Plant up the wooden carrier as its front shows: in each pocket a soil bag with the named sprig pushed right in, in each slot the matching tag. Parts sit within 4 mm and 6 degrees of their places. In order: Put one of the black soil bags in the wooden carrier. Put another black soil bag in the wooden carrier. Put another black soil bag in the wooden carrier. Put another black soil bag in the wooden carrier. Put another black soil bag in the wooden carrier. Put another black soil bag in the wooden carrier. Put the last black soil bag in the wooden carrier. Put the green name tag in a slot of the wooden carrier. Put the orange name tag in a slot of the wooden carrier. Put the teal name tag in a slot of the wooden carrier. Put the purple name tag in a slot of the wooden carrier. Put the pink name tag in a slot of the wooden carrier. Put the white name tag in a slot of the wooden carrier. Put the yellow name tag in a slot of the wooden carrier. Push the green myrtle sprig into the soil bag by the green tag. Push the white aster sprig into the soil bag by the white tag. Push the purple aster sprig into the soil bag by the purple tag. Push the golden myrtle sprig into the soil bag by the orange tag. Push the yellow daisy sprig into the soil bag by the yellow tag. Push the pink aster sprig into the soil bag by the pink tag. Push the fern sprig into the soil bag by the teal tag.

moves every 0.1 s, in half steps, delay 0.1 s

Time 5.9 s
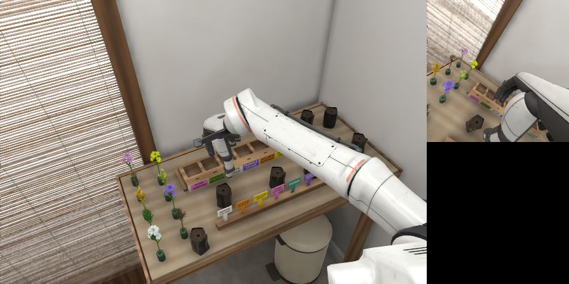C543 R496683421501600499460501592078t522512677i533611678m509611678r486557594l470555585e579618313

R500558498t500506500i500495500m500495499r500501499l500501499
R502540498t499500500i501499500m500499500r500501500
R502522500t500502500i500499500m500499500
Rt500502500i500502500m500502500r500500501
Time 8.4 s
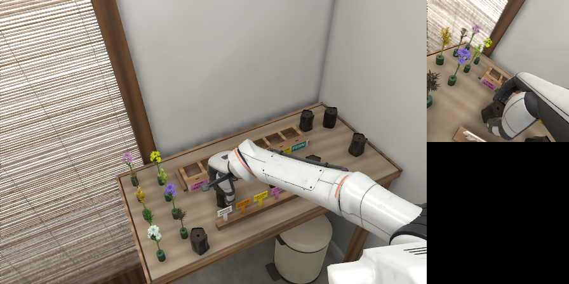C543 R497713417500600500459500591047t522532677i533599678m509601678r486557594l470556585e579618313

Rt500499500i500499500m500495500
Rm500494500
Rt501504499i500497499m500499499
Rt500510498i500495499m500499499r500500497l500500498
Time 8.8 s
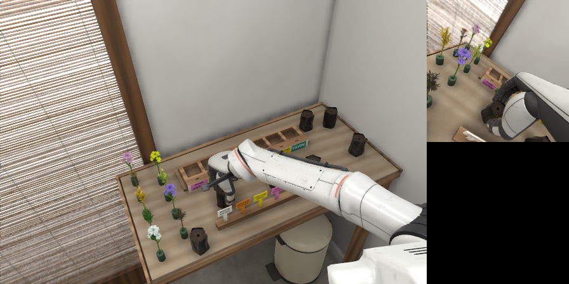C543 R497713417500600500459500591044t522531677i534598678m509595679r486557594l470556585e579618313

Rt500514498i500494499m500498498r500500496l501500496
Rt500512498m500496498r500500496l501501496
Ri499494499r500500496l501501496
Rt501510498m500495499r500500496l501501497
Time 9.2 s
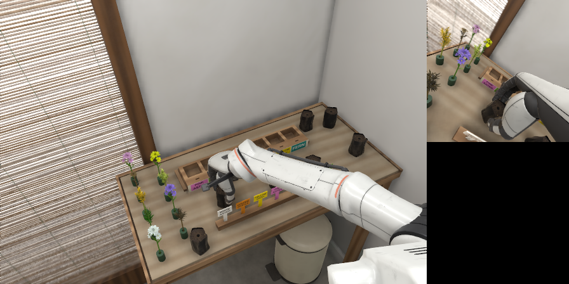C543 R497713417500600500459500591042t521534676i534597678m509597678r486557590l470557581e579618313

Rr500501496l501501497
Rr500501496l500501497
hold
Rt502510498r499501496l500501497
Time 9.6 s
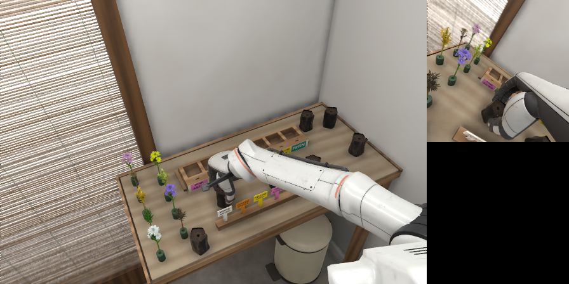C543 R497713417500600500459500591042t521534676i534597678m509596678r486558584l470558576e579618313

hold
Rr500501497l500501497
R502498498r500502498
hold
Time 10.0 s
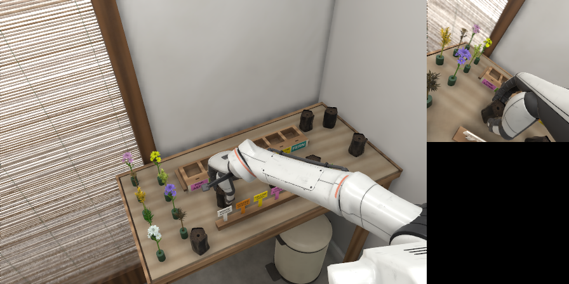C543 R497713417500600500459500591042t521534676i534597678m509596678r486559581l469559573e579618313

R502498500
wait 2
R502474500
R497452506
R479442524
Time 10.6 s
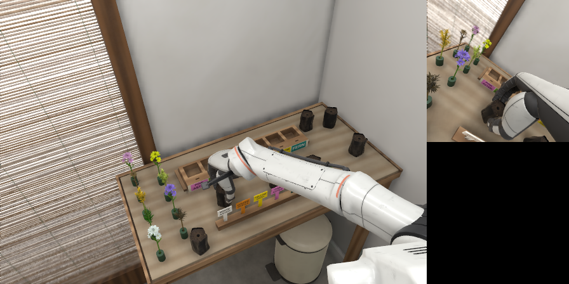C543 R497710417500600500459500591042t521534676i534597678m509596678r486560580l469559572e579618312

R459452544
R442464564
R437478573
R435486575
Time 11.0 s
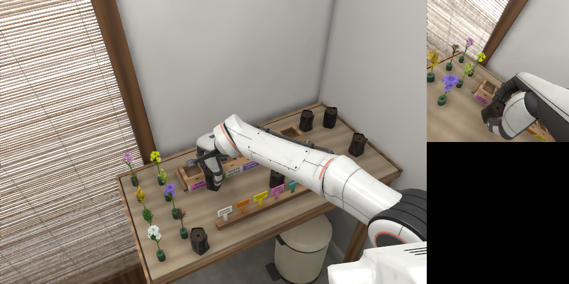C543 R488701428500600500459501591042t522534676i534597678m509596678r486560580l469559572e573619320

R435488573
R442490566
R451496555
R468504537
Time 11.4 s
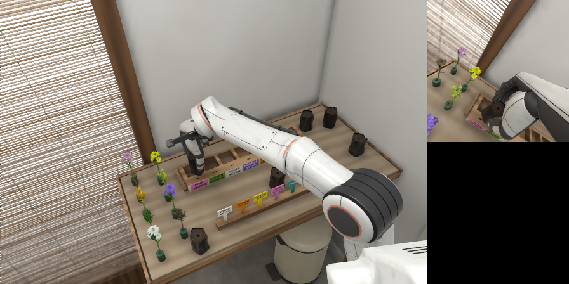C543 R474699443501600499459501591042t522534676i534597678m509596678r486560580l469559572e560623335

R484514520
R495510507
hold
hold
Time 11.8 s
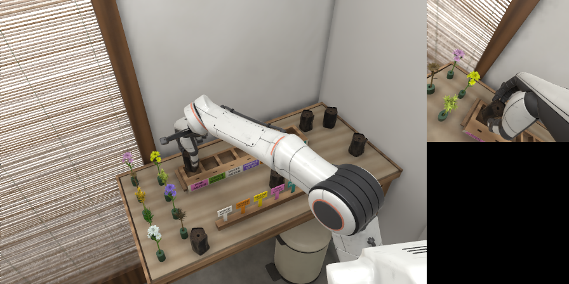C543 R470702447500600500459501591042t522534676i534597678m509596678r486560580l469559572e555626341

hold
hold
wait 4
R504502500
R504510500
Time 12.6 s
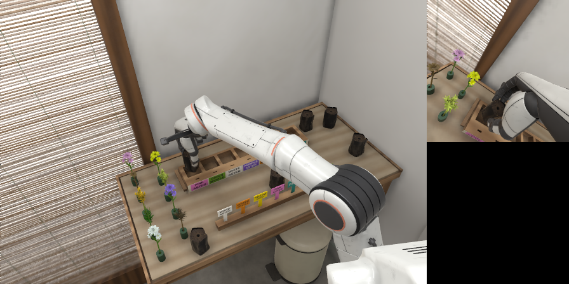C543 R470702447500600500459500591042t522534676i534597678m509596678r486560580l469559572e556626340

R502524498
R502534498
R502534498
R502528498
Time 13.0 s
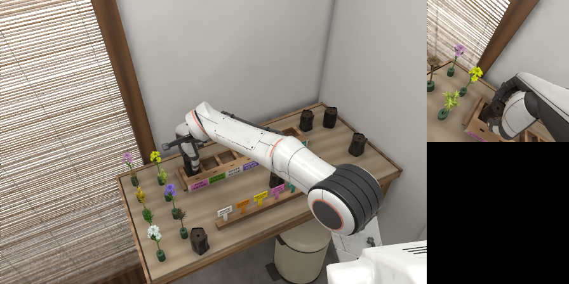C543 R471708447500600500459500591042t522534676i534597678m509596678r486560580l469559572e555626341

R502518498
R502508498
R502500498
Rt500510498i499493498r499501499
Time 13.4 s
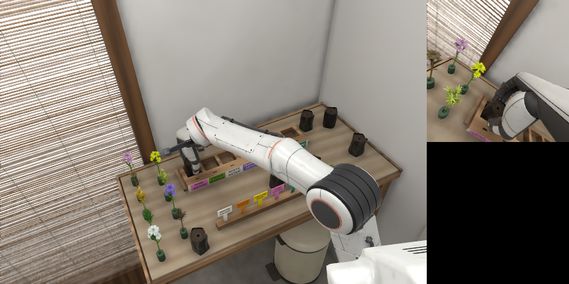C543 R470711447500600500459500591042t522534676i534597678m509596678r486560580l469559572e555627342

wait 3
Rt501508499i499496499m500497499
Rt500503500i500499500m500499500
Rt500499500i500501500m500501500
Rt500499500i500501500m500501500
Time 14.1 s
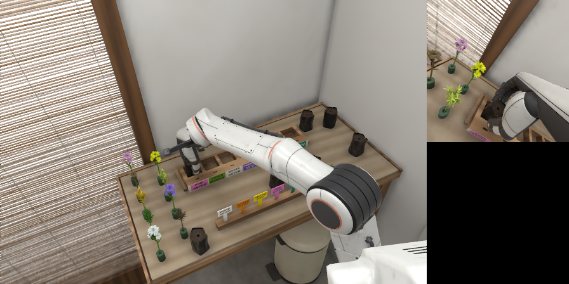C543 R470711447500600500459500591043t521532677i534597678m509596678r485561579l469560572e555627342

Rt500498500i500502500m500502500
Rt500498500i500502500m500503500
Rt500495500i500505500m500507500r500499502l500499502
Rt500497500i500505500r501496504l500500504
Rt501499500r500498508l500499505
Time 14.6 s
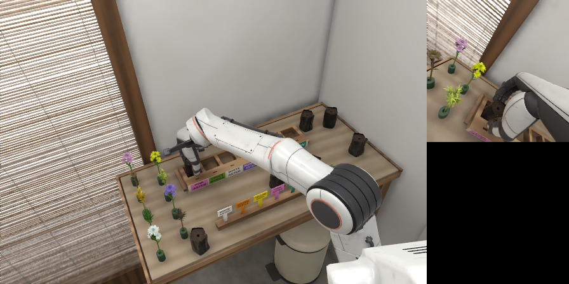C543 R470712447500600500459500591053t521528677i534602678m509602678r485559581l468559573e555627342

Rr500499506l501497508
R504494498r500500504
R504472498r500500503l501500503
R504446498r500500503l501500502
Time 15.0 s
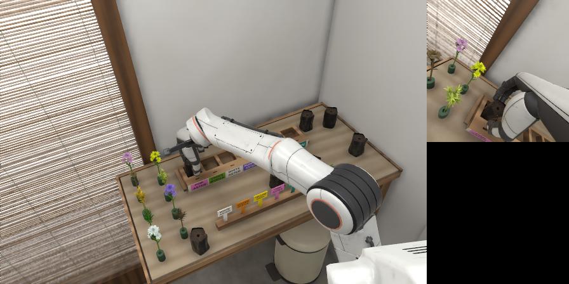C543 R471711447500600500459500591055t521528677i534604678m509604678r486557588l469556582e555627341

R512424497500502500500r500500503l501500502
R529420493500508500500t500498500i500503500m500503500r500500503
R558434488500518500500t500495500i500505500m500505500r500500503l500499501
R582460483500526500500
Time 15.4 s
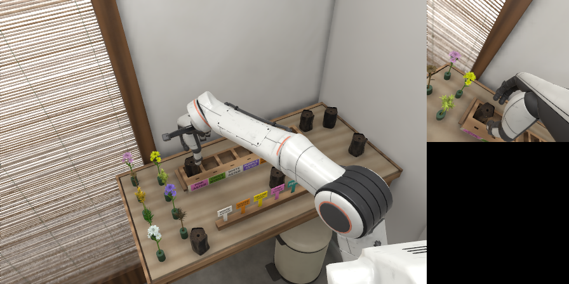C543 R475696446500600500464499593058t521527677i534606678m509606678r486557592l470556584e558625338

R597482481500532500500
R601494479498534498500
R599500481498536498500l501500500
R597500481498536498500
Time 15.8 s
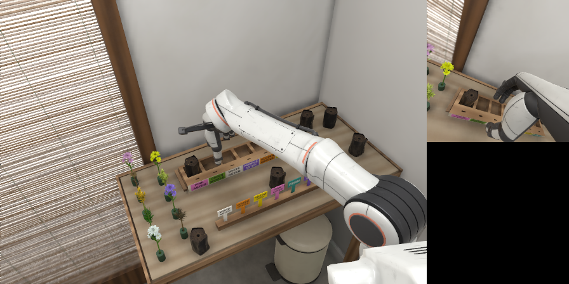C543 R495692442499600500487500599065t521523677i534609678m509609678r486557594l469555584e567621329

R593500480498536498500
R593500482498536496500
R595502481498536496500
R597502481498536496500
